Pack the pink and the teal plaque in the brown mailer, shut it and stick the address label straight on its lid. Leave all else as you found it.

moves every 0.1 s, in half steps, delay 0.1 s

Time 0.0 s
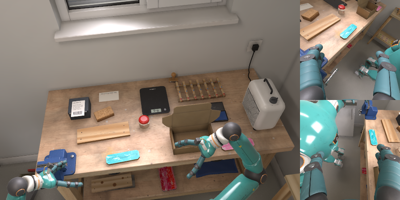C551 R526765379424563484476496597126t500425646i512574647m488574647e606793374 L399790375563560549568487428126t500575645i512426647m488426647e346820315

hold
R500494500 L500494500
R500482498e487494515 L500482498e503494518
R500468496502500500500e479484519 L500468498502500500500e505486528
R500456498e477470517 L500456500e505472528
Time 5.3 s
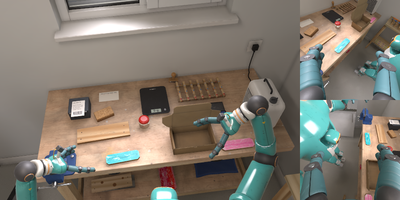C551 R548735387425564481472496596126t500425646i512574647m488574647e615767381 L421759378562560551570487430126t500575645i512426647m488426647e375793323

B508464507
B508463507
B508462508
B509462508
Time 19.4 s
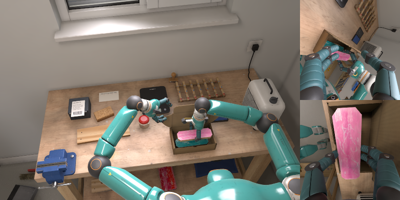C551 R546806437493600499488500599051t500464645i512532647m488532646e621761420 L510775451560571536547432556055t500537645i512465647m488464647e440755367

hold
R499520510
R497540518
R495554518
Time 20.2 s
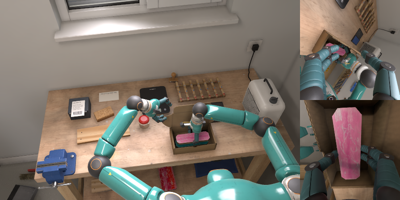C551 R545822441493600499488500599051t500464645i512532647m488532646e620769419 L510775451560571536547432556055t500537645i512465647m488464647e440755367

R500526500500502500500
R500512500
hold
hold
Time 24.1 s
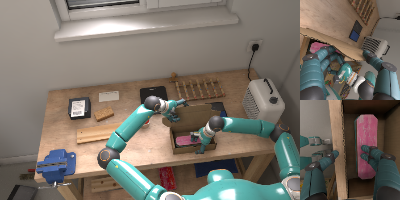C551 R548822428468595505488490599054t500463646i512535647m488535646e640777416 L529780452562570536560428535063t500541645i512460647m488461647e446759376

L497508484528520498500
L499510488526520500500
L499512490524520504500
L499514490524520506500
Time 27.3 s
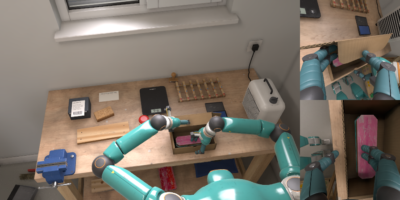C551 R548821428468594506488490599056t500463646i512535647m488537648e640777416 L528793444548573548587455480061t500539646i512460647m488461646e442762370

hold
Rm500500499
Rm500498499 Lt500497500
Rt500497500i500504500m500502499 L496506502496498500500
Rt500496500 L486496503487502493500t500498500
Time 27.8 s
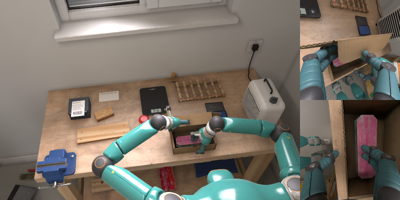C551 R548821428468594506488489599055t500463646i512535647m488536647e640777416 L528793444548573548587455480061t500539645i512460647m488461646e442762370

Ri500504500 L476484504477504486500
L470476504475494486500t500498500
L470472504481480490500
R500502500 L471470506488478499500t500499500
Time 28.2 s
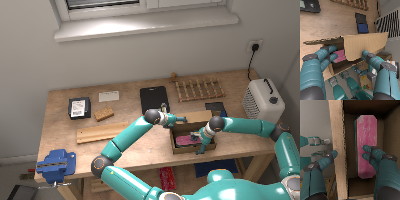C551 R548821428468594506488489599062t500460646i512539646m488539647e640777416 L523788444554575538583445489061t500539645i512460647m488461646e440759369

R500500500 L475466510491480507500
R504486494496500500500 L483462517496488520500
R513464487 L490460523502500528500t500501500
R524442482498502500500 L492474523504520518500t500502500
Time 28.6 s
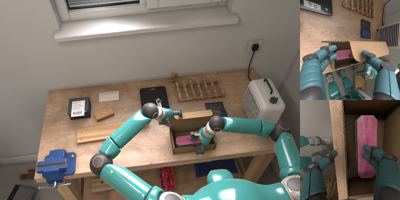C551 R549817427468595505488491599063t500459646i512539646m488539647e641775417 L518779448540582541590456500061t500538645i512460647m488461646e443752373

R532428481498506502500 L492492519504538504500
R547422496489516507500 L492502519502548496500
R563422515481526510500 L494502522503550492500
R576426530477532512500 L498502520505550492500
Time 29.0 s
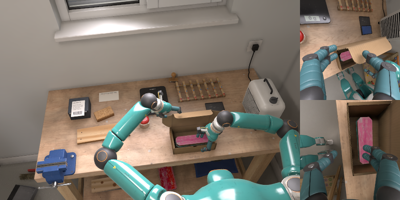C551 R557802425465594503497495600063t500459646i512539646m488539647e652768415 L517778451550581530586456474062t500540645i512460647m488461646e447755377

R579426537475536514500 L501502518504548494500
R573430544473540516500 L501500516502540496500
R560434555472542518500 L501500512502528496500
R534444571470544520500 L501502506502514498500
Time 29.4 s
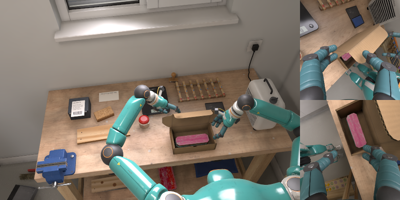C551 R575784436452588497528519594063t500459646i512539646m488539647e665763410 L517778455561578512570453446062t500540645i512460647m488461646e452758383

R505456583470546520500
R485470587473542516500 L498502500500500500500
R475480584477536514500
R474498570485524511500
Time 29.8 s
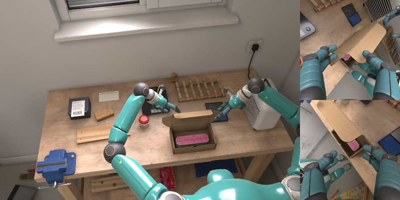C551 R574777452441580495549541577063t500459646i512539646m488539647e660761413 L517778455562578511569453444062t500540645i512460647m488461646e453758384

R478512552494512505500
R486514529
hold
R500502500
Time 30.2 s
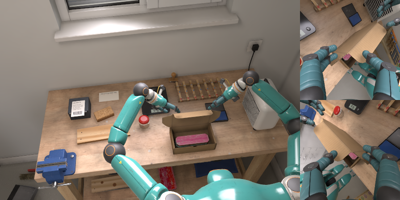C551 R570778461437578496554547570063t500459646i512539646m488539647e655762415 L517778455562578511569453444062t500540645i512460647m488461646e453758384

hold
hold
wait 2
L500502502
hold
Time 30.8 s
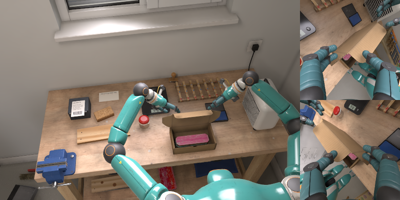C551 R570778461437578496554546570063t500459646i512539646m488539647e655762415 L517778455562578511569453444062t500540645i512460647m488461646e453758384

hold
hold
R499506494508496495500 L501508492505506506500
R499514486515490489500 L503516486511510513500
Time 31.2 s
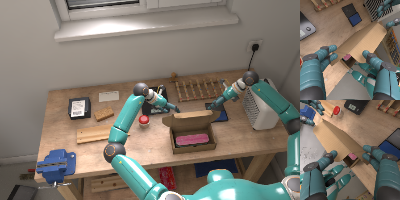C551 R570778461439579498554544572063t500459646i512539646m488539647e655762415 L517779455560579511569456442062t500540645i512460647m488461646e453758383

R499518484517490487500 L503518482513510515500
R499518484517492487500 L501518482513510515500
R499522484511494491500 L501520484509508511500
R499526486504498494500 L503524484505504506500
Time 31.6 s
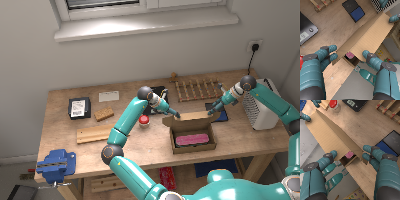C551 R570783457446584503552531580063t500459646i512539646m488539647e657762414 L518783451553584515568468434063t500540645i512460647m488461646e450758381

R501532490498502500500t500501500 L503530488502500502500
R501534492492506505500 L501532490496496498500
R499528492488518503500 L501530492490486495500
R495518492488530499500 L505524492488476495500
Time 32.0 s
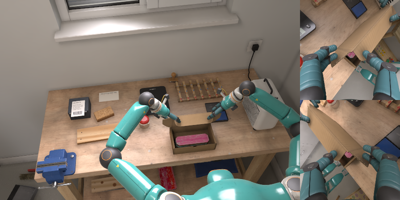C551 R570789455445583503557535574063t500459645i512539646m488539647e659766413 L518789449553584515571466438063t500540645i512460647m488461646e448761379

R491510489490536495500t500501500 L509516491488468501500
R489508487491538493500 L513510491488464505500
R485506487491536493500 L517506489488462505500
R479508486493530493500 L521508490488462505500
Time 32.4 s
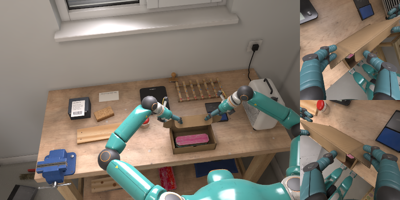C551 R568791452451586511577537552065t500460645i512539646m488543647e659764413 L520792446546586521586463464065t500541645i512460647m488457646e447760378

R471506488498518498500m500495499 L529508492494474501500m500504501
R465504491506506500500t500501500i500499500m500498500 L534506497502490500500m500505501
R466504493508498501500t500505500i500496500m500493500 L536504499508500501500m500507501
R471502492508498503500i500495500m500490500 L536502501510502499500m500510500e507496509
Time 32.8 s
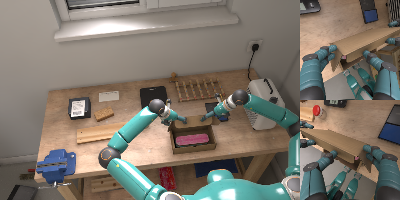C551 R562791451452586517580534550065t500462645i512538647m488551646e656764414 L526792446543587527589465470068t500541645i512457647m488453647e448759379

R478502494i500496500m500486500 L526502500506502499500m500512500
Ri500497500m500486500 L518500499i500506500m500513500
R488502499500498502500m500488501 Li500509500m500514500
Li500511500m500515499
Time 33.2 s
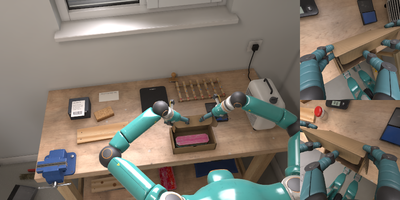C551 R561791451452586518580534550064t500464645i512539647m488551646e656764414 L527793446542586528589467470069t500540645i512453646m488455647e449758380

R488502497 Li500512500m500515499
R488502495 Li500513499m500516498
R489502493 Li500514499m500516498
R489502491 Li500515499m500517498
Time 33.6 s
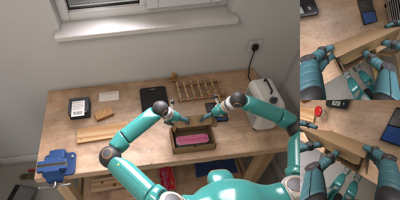C551 R561791450452586518580534550064t500465645i512540647m488552646e656764414 L527793446542586528589466470068t500541645i512455646m488457647e449758379

R487502489 Li500515499m500517498
R487502489 Li500516499m500517498
R487502489 Lm500518498
Ri500493499m500486500 L512498501502502496500i500515499
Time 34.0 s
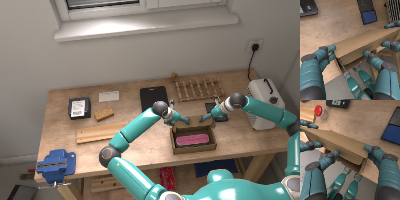C551 R561791449453586519580533550065t500465645i512542647m488552646e656764414 L527793445542586528589466469067t500543645i512459646m488459646e448758379

R489502493m500484500 Lt500497500i500515499
Lt500496500m500517498
Rm500488501 L512496503t500495500m500517498
R491502493500496502500 L512496501500502498500
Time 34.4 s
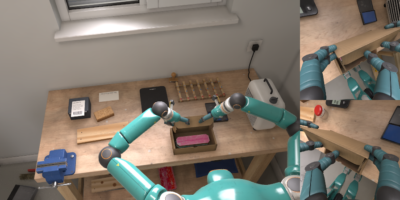C551 R561791449453586519580533549065t500465645i512542646m488551646e656764414 L527793446543586528589466469066t500544645i512460647m488460646e448758379

R495508484504492498500 L515502489502508500500t500494500
R500514472510488495500 L516510475506516500500t500493500m500517498
R501518466513486493500 L515514469508518503500
R501522466513486493500 L515518467508518505500t500493500
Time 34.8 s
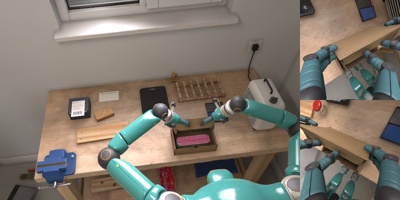C551 R562793444456587522579526556064t500464645i512541646m488550646e657764414 L528795441543586527587469461062t500542646i512463646m488461647e447759377

R503524468511486491500m500489500 L513520469509518507500
R504526470511488489500 L509522469509516511500t500494500i500509500
R506528474511490487500 L504526470509512515500i500507500
R508530477509492485500 L500528472509510517500m500513498
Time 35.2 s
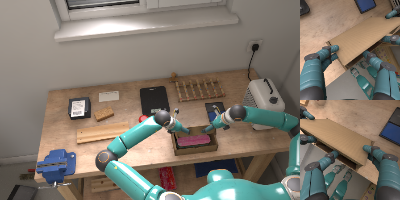C551 R564798438462588527576513564063t500463645i512537645m488548646e658764413 L528799435537588530584481450057t500540646i512467646m488465647e445759375

R506530478509492483500i500498501m500492500 L500530476508510519500i500503500m500510498
R504532478510494481500t500501500i500501501m500494500 L500534478508508521500i500501500m500508498
R501534482512496481500m500497500 L502536480508506523500t500495499i500497501m500506499
R499536484510498481500t500500499i500503501 L501538482506504525500i500495501m500504499
